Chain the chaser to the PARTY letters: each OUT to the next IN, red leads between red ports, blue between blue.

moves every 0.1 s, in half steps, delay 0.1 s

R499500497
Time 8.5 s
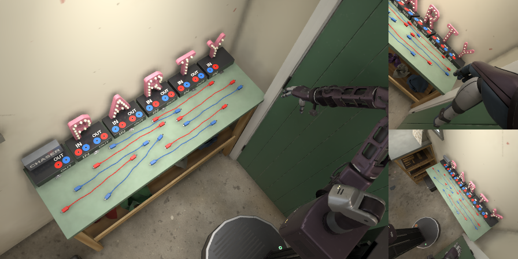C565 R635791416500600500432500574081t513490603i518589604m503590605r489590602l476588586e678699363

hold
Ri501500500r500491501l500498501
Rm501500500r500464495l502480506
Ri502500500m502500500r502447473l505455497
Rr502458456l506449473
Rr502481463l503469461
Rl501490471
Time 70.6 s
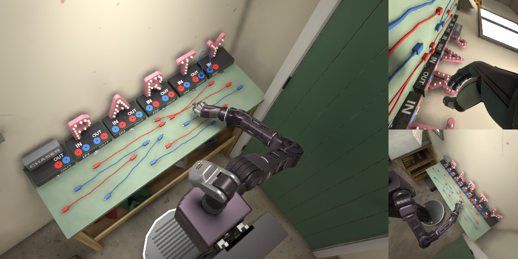C565 R544833433450535579413481454021t512523604i520556605m505557605r492534555l482533550e628798364

hold
hold
hold
hold
R495500496489508494500
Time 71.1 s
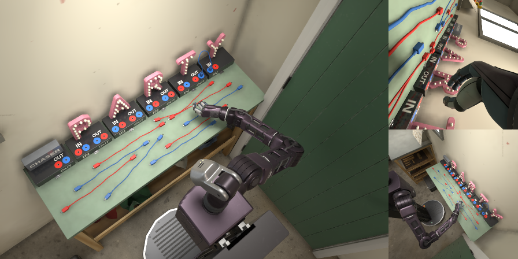C565 R544833433450535579414481454021t512523604i520556605m505557605r492534555l482533550e628798364

R492500493479518487500
R488500492471524484500
R490502492469524486500
R490502492468524487500
R490502492468524489500
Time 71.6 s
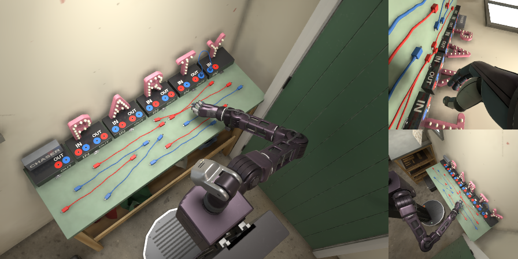C565 R543834432466554577406482471021t512523604i520556605m505557605r492534555l482533550e629785373

R490502492470524490500
R491502495469524492500
R493502496466524493500
R493502496466526495500
R494504494467526498500
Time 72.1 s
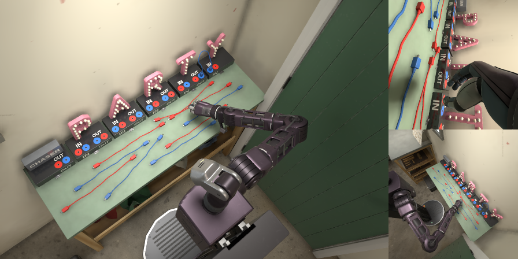C565 R542836430485575564401484496021t512523604i520556605m505557605r492534555l482533550e626775382

R494504494467524498500
R494504494468524500500
R493504496468524502500
R491506495467524504500
R493506496467524506500
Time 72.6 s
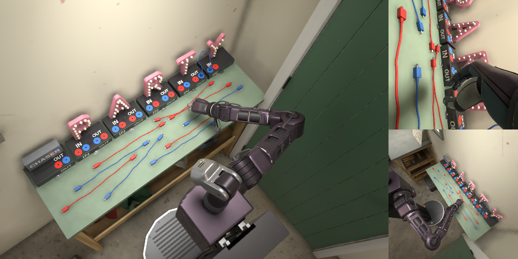C565 R541837428497590543403487521021t512523604i520556605m505557605r492534555l482533550e623777384

R494504494468524506500
R496504494470526509500
R495504496470526509500
R495506496469526511500
R495508496470526513500
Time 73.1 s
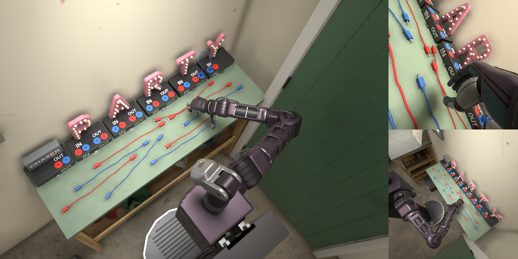C565 R540839427497598518411489544021t512523604i520556605m505557605r492534555l482533550e621779385

R497508497472526514500
R497508495474526517500
R497508495474526517500
R497510495475526519500
R497512495475526519500
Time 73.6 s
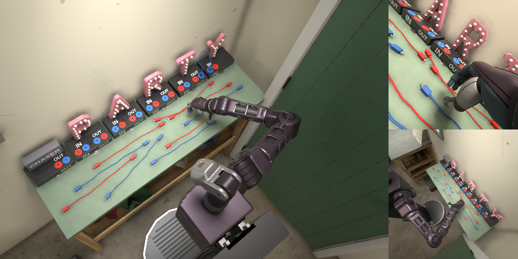C565 R539841425485599496424491564021t512523604i520556605m505557605r492534555l482533550e621780385

R499516496476526522500
R499516496479524520500
R499512496487516513500
R499504497494506504500
hold
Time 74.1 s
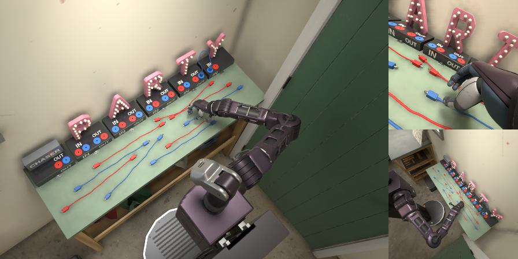C565 R538844424469594484438493578021t512523604i520556605m505557605r492534555l482533550e622782383

hold
hold
R487520489
R478540484
R476550484
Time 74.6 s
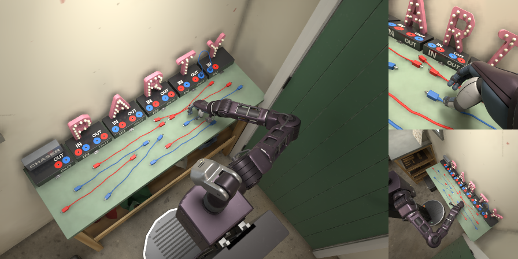C565 R537847423470594484438493578021t512523604i520556605m505557605r492534555l482533550e620785383

R482546490
R489536494
R495528496
hold
R499506497
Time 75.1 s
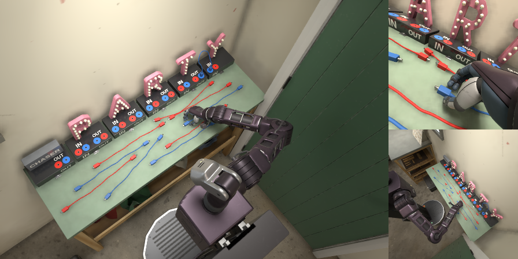C565 R534856422469594484438493578021t512523604i520556605m505556605r492534555l482533550e617792382

hold
hold
Rt500503500i500495500m500495500
R501502498
Rt500503501i500495500
Rt500503501i500495500m500495500
